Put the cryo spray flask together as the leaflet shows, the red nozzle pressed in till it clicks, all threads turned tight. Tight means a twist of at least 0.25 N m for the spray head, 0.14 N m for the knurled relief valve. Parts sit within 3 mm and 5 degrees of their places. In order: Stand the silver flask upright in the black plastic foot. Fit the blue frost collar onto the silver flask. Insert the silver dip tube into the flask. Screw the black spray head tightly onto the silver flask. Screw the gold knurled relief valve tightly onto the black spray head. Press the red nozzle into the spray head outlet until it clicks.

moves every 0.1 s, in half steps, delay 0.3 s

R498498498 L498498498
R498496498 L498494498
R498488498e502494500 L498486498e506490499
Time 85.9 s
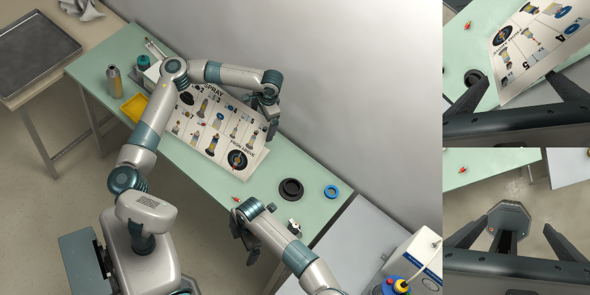C560 R539882382500600500540500408128e587800312 L561888503500600500460500592128e478834518

R499476496e502482498 L499474496e506478499
R499464496e502468498 L499462496e506464499
R499452496e502458498 L499450496e506456499
R498442498e500450498 L498440498e506448499
R498436498e500448498 L498434498e507446497
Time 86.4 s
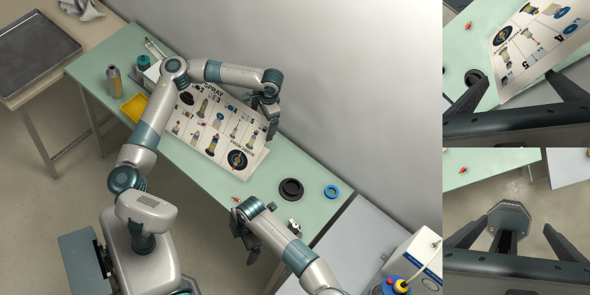C560 R539880382500600500540500408128e586799313 L561887504500600500460500592128e478832518

R498438498e500450498 L498438498e507446497
R499446496e502454498 L499444496e506450499
R501448496e502454498 L499448496e506450499
R501448496e502452498 L501446496e506450499
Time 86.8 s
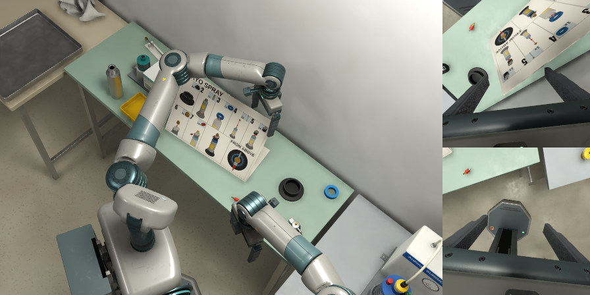C560 R539871382500600500540500408128e586791312 L561878503500600500460500592128e478824518

R498448498e504452501 L500446498e506450499
R498446498e504450501 L498444498e506448499
R496444497e504450501 L498444498e504446499
R498442498e502450500 L498442498e504446499
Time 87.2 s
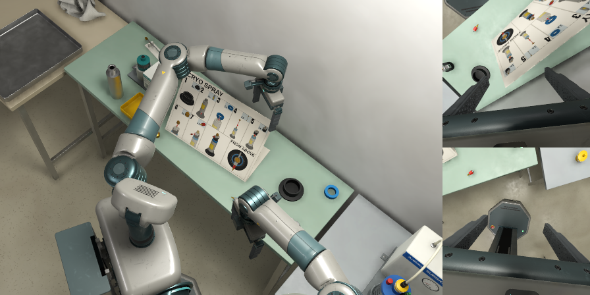C560 R540862382500600500540500408128e586782312 L561869503500600500460500592128e478815518

R499446496e502452500 L499444496e506448499
R499446496e502450498 L499444496e506448499
R499446496e502450498 L499444496e506448499
R498446498e502450500 L499444496e506448499
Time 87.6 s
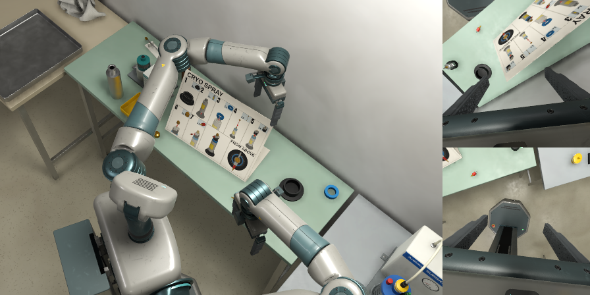C560 R539853382500600500540500408128e586773312 L561860504500600500460500592128e478806518

R498448498e502452500 L498446498e506450499
R498450498e504454501 L498448498e506450499
R499448496e504454501 L498446498e506450499
R499444496e504450499 L499444496e506448499
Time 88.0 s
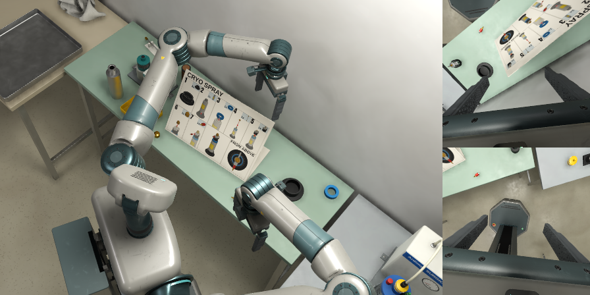C560 R539844382500600500540500408128e586764312 L561851503500600500460500592128e478797518

R499444496e502448500 L499444496e506446499
R499450496e504452501 L499448496e504448499
R499460496e506458503 L498458498e504454499
R498474498e506474503 L498472498e504468499
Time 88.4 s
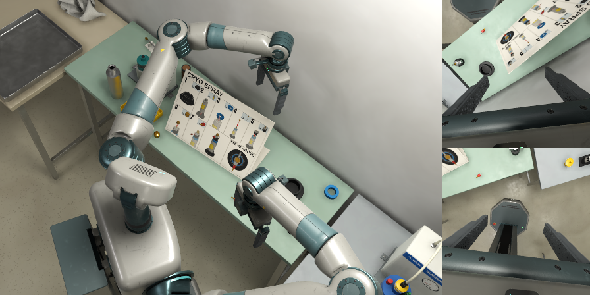C560 R539835382500600500540500408128e586755312 L561842504500600500460500592128e478789518

R498486498
hold
L499494496
hold
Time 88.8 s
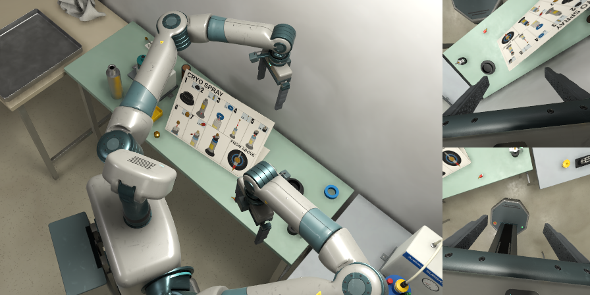C560 R539828382500600500540500408128e587747312 L561835503500600500460500592128e478781518

hold
hold
hold
B502502505
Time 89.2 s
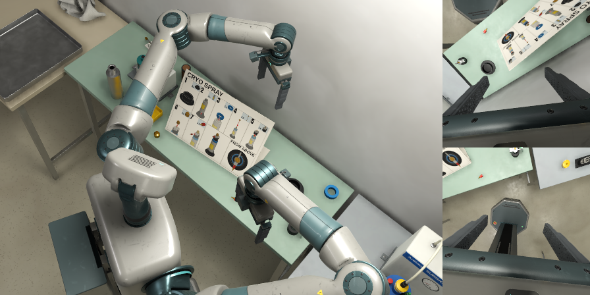C560 R540828382500600500540500408128e587747313 L561835504500600500460500592128e478780518

B507507518
B513513534
B519518547
B523523558
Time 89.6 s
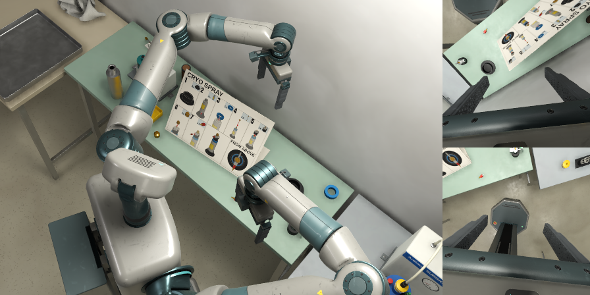C560 R539828383500600500541500409128e588747317 L559834505500600500459500591128e475780520

B526526566
B527527569
B526526567
B523524562
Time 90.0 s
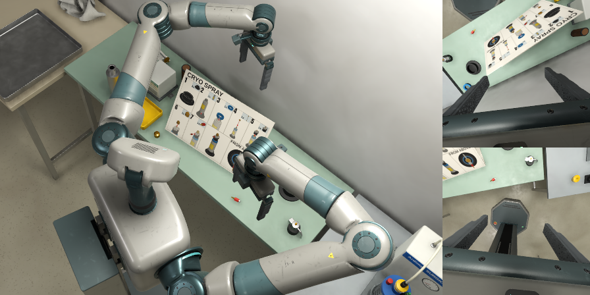C560 R539828403500600500552500415128e595747342 L543834527500600500447500585128e459780530

R497496490 B520521553
B515516541
B510510527
hold
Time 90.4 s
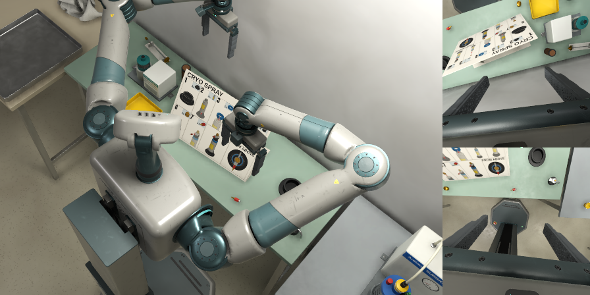C560 R531828440500600499570500429128e600746395 L507835561500600499430501571128e422780545

hold
hold
hold
hold
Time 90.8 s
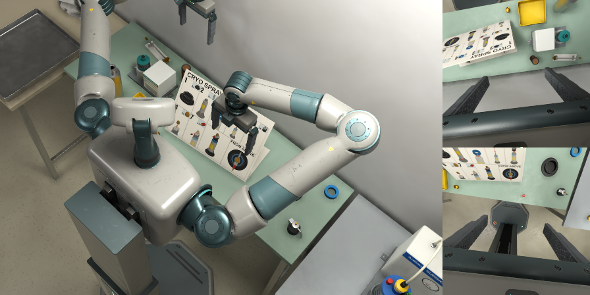C560 R527828450500600499575499434128e599747405 L495835569500600499425501566128e414780547

hold
hold
hold
hold
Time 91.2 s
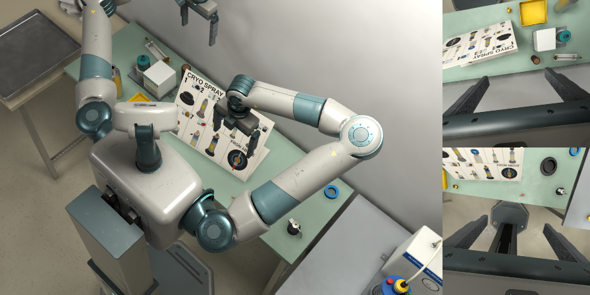C560 R528828447500600500575500433128e599747405 L497834567500600500425500566128e415780546

hold
hold
hold
hold
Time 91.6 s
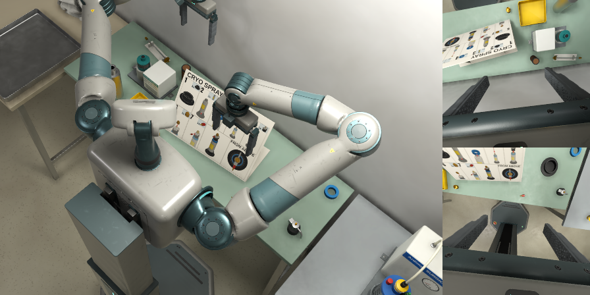C560 R528828448500600500575500433128e599747405 L496834568500600500425500566128e415780546

L486506498500500500462
L470516498502500498500
L441536500
L417552502505500497500
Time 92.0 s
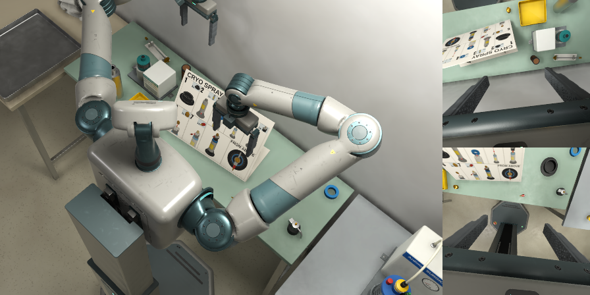C560 R528828448500600500575500433128e599747405 L496834568500600500425500566128e415780546

L398564506505500495500
L390570509505500495500
L386572508505500495500
L386574508505500497500
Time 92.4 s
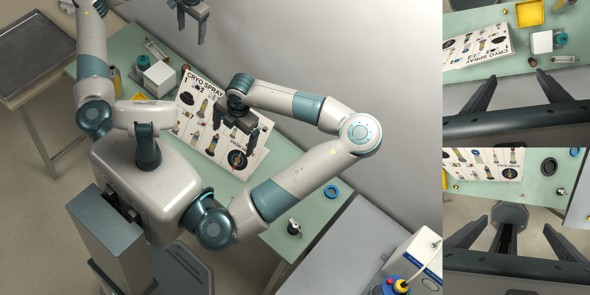C560 R528828448500600500575500433128e599747405 L488840568501600501425500566090e406783546

L386572508507500497500
L386572506507500497500
L386572506505500497500
L384572508505500495500
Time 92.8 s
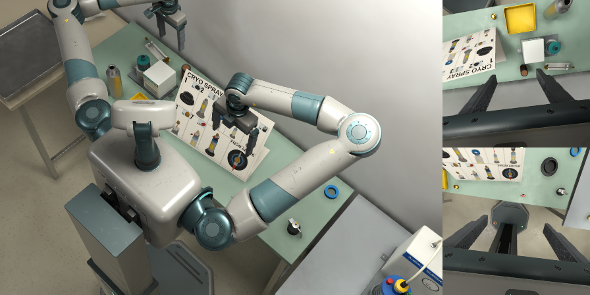C560 R527828448500600500575500433128e599747405 L467854571504600504425501566090e382793539

L384572508505500495500
L384574508507500495500
L386572508507500497500
L386572508507500497500
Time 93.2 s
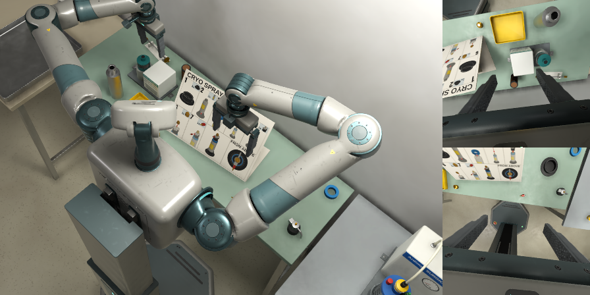C560 R528828448500600500575500433128e599747405 L450865572507600507425500567090e369797532

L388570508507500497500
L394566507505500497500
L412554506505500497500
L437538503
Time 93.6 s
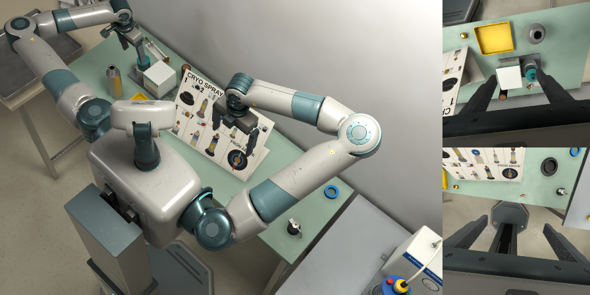C560 R528828448500600500575500433128e600747405 L431877574509599510425500567090e354800521

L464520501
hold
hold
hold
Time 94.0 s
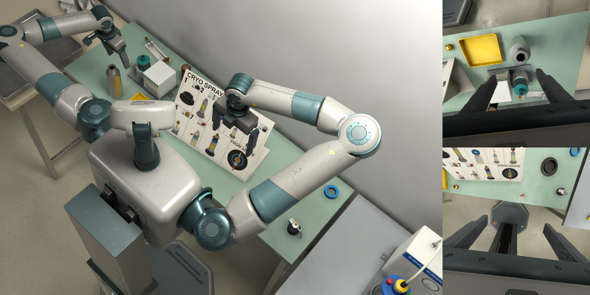C560 R527828448500600500575500433128e600747405 L415888576511599512426500567090e346800512

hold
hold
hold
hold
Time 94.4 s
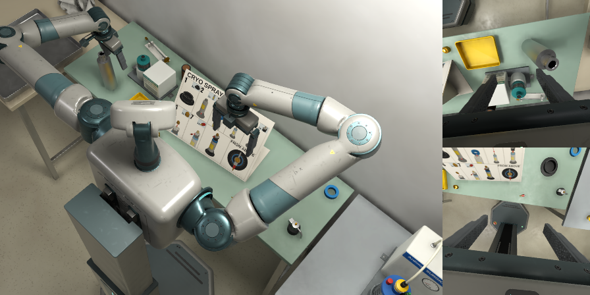C560 R528828448500600500575500433128e600747405 L414889576511599513426500567090e345800511

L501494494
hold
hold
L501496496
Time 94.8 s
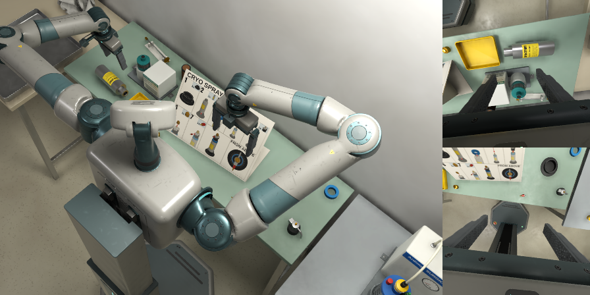C560 R528828448500600500575500433128e600747405 L413889576511599513425500567090e345800511

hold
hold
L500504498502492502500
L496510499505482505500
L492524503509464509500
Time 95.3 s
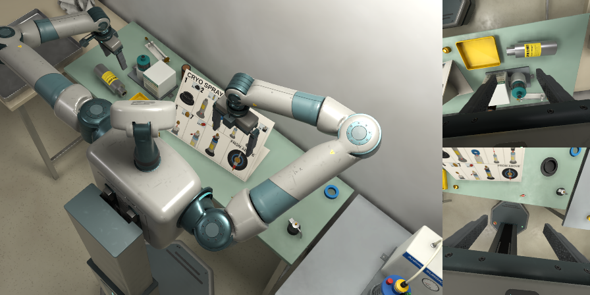C560 R528828448500600500575500433128e600747405 L413888575511599513425500567090e345800511

L487536506514446514500
L485548508520430515500
L482554510526422516500
L482556512530420514500
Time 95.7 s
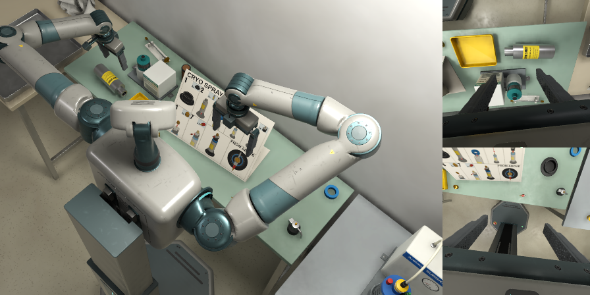C560 R528828448500600500575500433128e600747405 L413891576506598517417495556090e346800512

L480554511537418511500
L480554511541420508500e555522552
L480554509546420506500e563524553
L482550512550424503500e573526557
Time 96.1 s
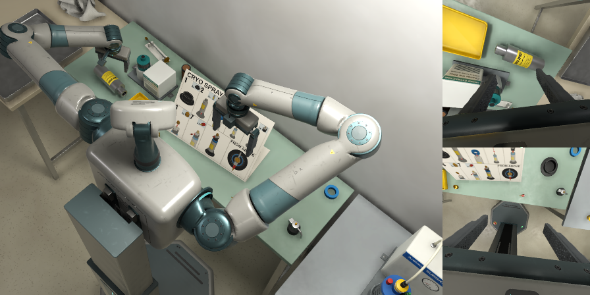C560 R528828448500600500575500433128e600747405 L410901578486595529403482514090e351802517

L482550510552426501500e579536556
L482548510555432500500
L485544508553440497500
L487534504543454496500
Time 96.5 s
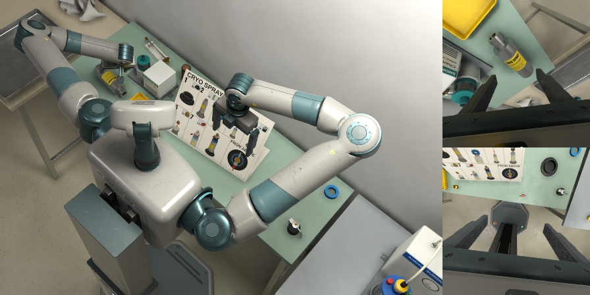C560 R528828448500600500575500433128e600747405 L406910580467585542408481465090e361806526

L492522501531470496500
L496510499518484499500
L498502498508492499500
hold
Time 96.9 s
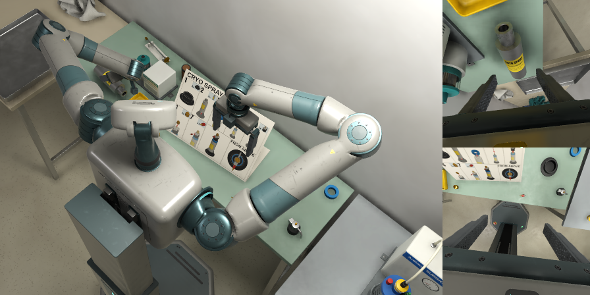C560 R528828449500600500575500433128e599747405 L404918582452572550425496434090e372813533

hold
hold
L500508498
L500522498
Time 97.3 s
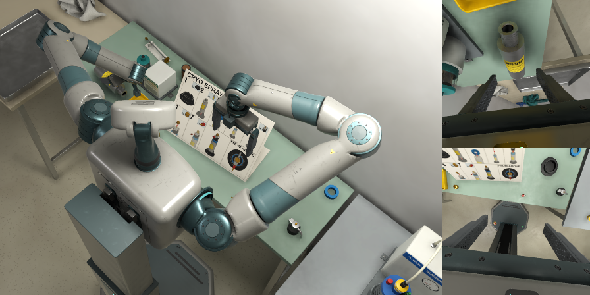C560 R528828448500600500575500433128e599747405 L403919582450569552428500430090e375815534

L500546498
L500568498
L500576498e546540515
L500574498
L500556498
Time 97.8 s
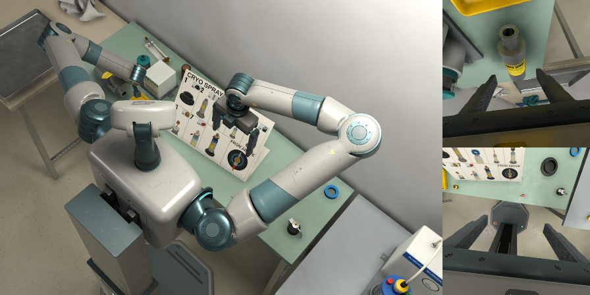C560 R528828448500600500575500433128e599747405 L403922582450570552428500430090e377817535

L501538496
L501520496
hold
hold
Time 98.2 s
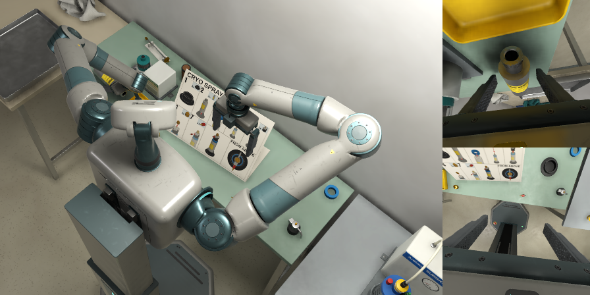C560 R528828449500600500575500433128e599747405 L403936583450569551428500430090e384824537

hold
L500496498500500500460
L498496498500500500460
L498496498500500500469
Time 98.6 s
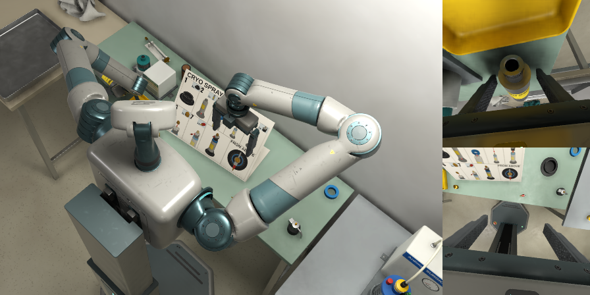C560 R528828448500600500575500433128e599747405 L403938582450570552428500430090e384825537

hold
hold
hold
L500480498
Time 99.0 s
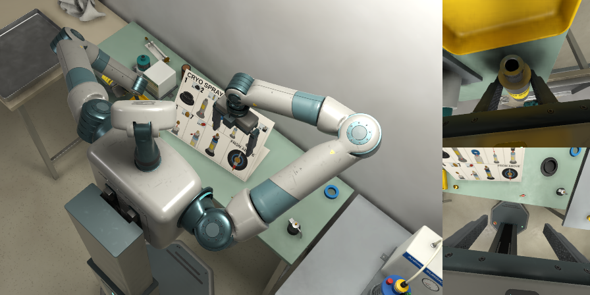C560 R528828448500600500575500433128e599747405 L403938583450570551428500430057e384825537

L501460496
L503422496500502502500
L507392493495506503500
L520372487485520508500e449434487
L531366478474534512500e452432485
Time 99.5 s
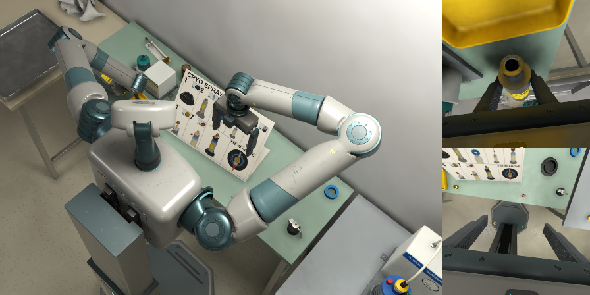C560 R528828449500600500575500433128e599747405 L403934582450570551428500430057e383824536

L542368472465548517500
L547370468461554521500
L551370467460560523500
L551370465461562521500
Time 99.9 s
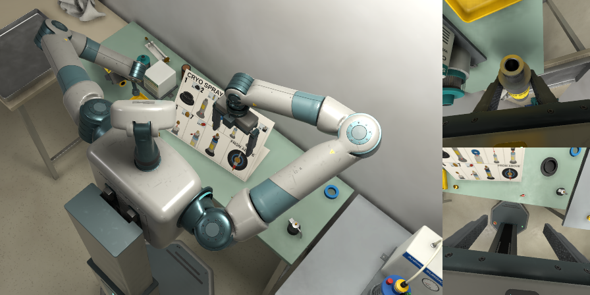C560 R528828448500600500575500433128e600747405 L408912580455574550418487444057e372811533

L551368465463564521500
L553368465463566519500
L553368465465566519500
L553370465467568518500
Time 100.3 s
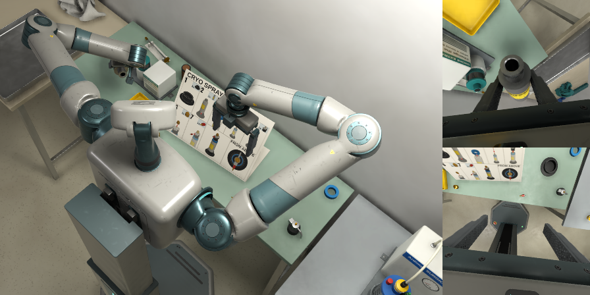C560 R528828448500600500575500433128e599747405 L415893575462580547408470476057e366805530

L558372464469570518500
L562376460471572516500e511470506
L575386454471576516500e524464518
L589398446472582514500
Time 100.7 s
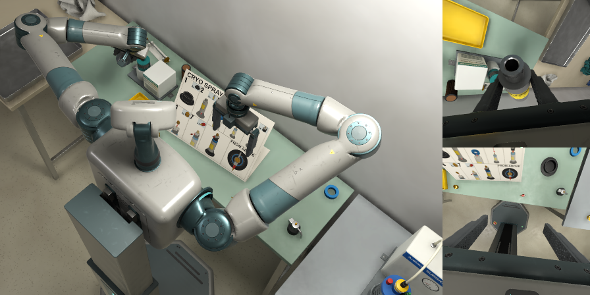C560 R528828448500600500575500433128e599747405 L424872570471586542410460519057e361800527

L602418436474584514500
L611438429476584513500
L620460424480582511500
L624478421482580510500e586468547
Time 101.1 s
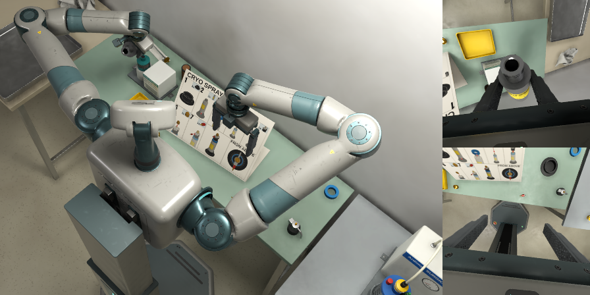C560 R528828448500600500575500433128e599747405 L437854563482591538432461562057e364795528

L627490419485578506500e595468544
L627496417487576506500e601466543
L627498417489576505500
L629498417492576503500
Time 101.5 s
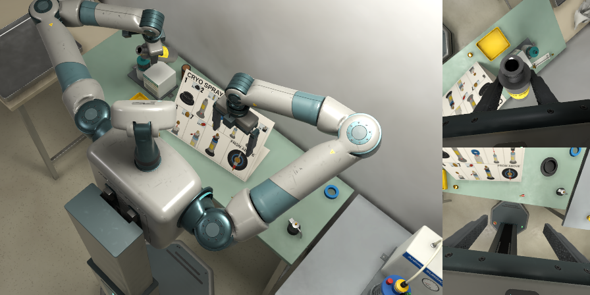C560 R528828448500600500575500433128e599747405 L456848551492594533472466590057e375790535

L629498417492576501500
L622498420494572501500
L587498442496552499500
hold
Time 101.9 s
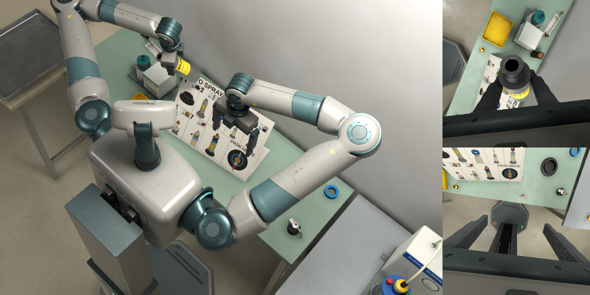C560 R528828448500600500575500433128e599747405 L477848538502596528515472595057e392785542

L516498486
Le502496500
L501496496
hold
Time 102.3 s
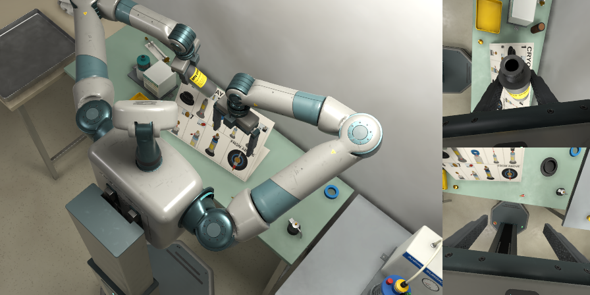C560 R528828448500600500575500433128e599747405 L491848529509597524541474588057e406783546

hold
L542496472500526500500
L583496445500550498500
L614496425502570498500
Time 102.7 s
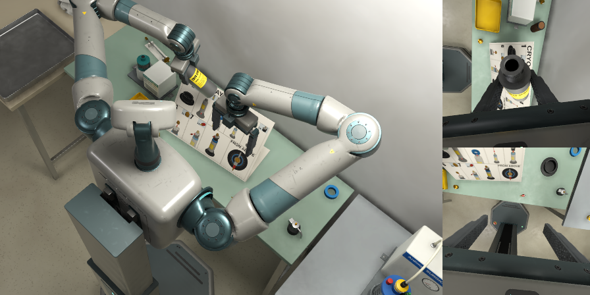C560 R527828448500600500575500433128e599747405 L491848529510597524541474588057e406782546

L625496419505574497500e616490506
L627494419507576497500e617492503
L625494419507576495500e616496496
L623494417509576493500e614498492
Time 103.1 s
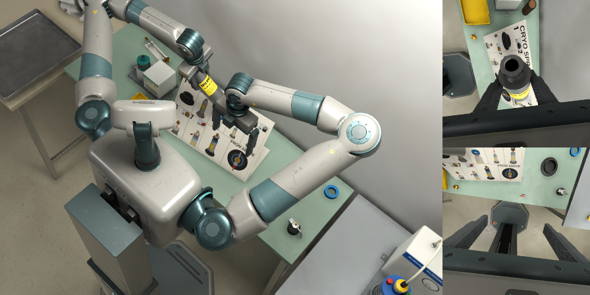C560 R528828448500600500575500433128e599747405 L506848520517596520567474569057e421781547

L623496417511576492500e613502488
L625496419513576492500e611504484
L625494419516576490500e608506479
L627494419516576488500e603504474
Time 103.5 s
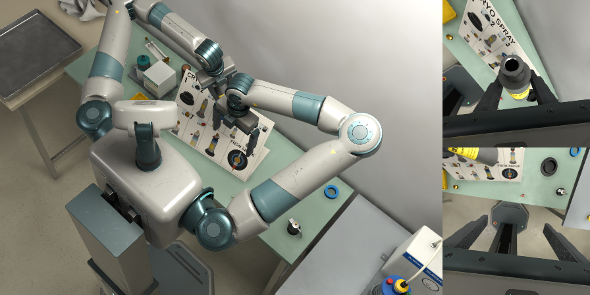C560 R528828448500600500575500433128e599746405 L525848509526595516588470538057e436780547

L625496419518576488500
L622502420520576487500
L620512420524576485500
L618528424527576484500
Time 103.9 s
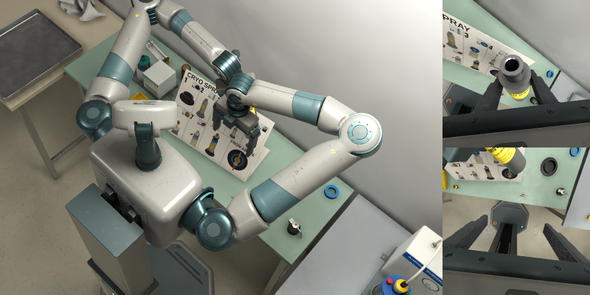C560 R528828448500600500575500433128e599747405 L549848494537592510593464488057e459780542

L613544427529578482500
L605562432531578480500
L596578439533576480500
L585592445535572479500
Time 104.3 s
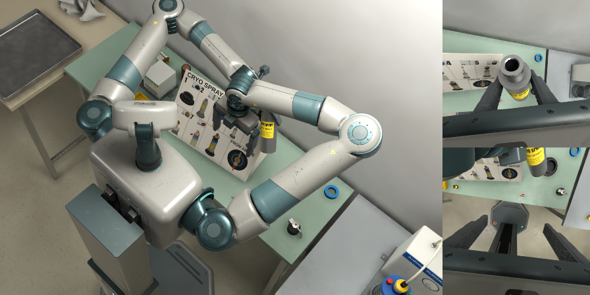C560 R528828448500600500575500433128e599747405 L566851483546589505578462450057e472783537

L578602450535568479500e557566466
L572608452537566479500
L569608453537564479500
L567606455540562477500
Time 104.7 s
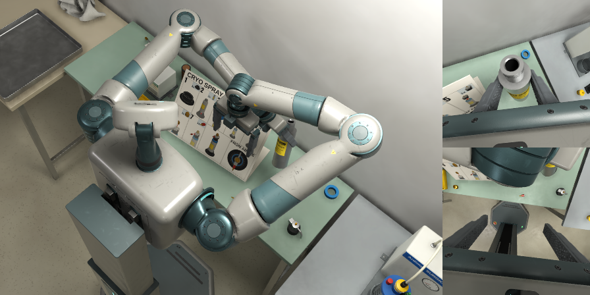C560 R528828448500600500575500433128e599747405 L583865473556583499545469416057e484792532

L562602458538558477500
L549584467533546482500
L534560477524534487500
L518532488513520492500
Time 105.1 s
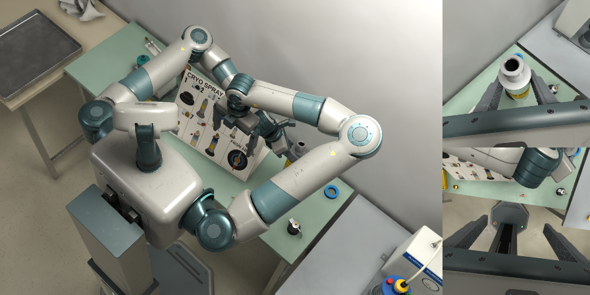C560 R528828448500600500575500433128e599747405 L596883465565576494508486401057e494803526

hold
hold
L496498499
hold
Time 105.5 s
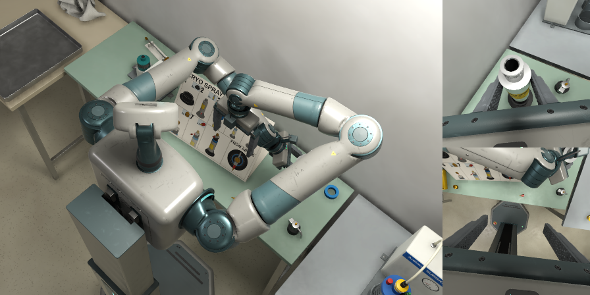C560 R528828448500600500575500433128e599747405 L602893461569572491488499401057e499811520

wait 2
L496496499
L494496501
hold
L494496501
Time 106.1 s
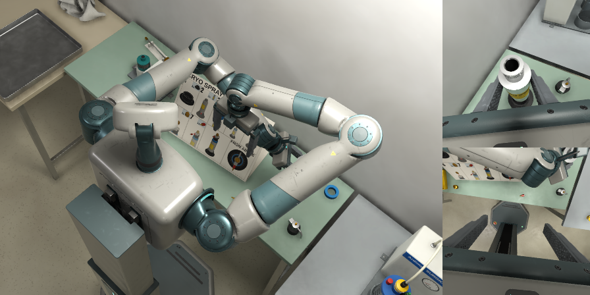C560 R528828448500600500575500433128e599747405 L602894461569572491488500401057e499811520

hold
hold
hold
L496508499
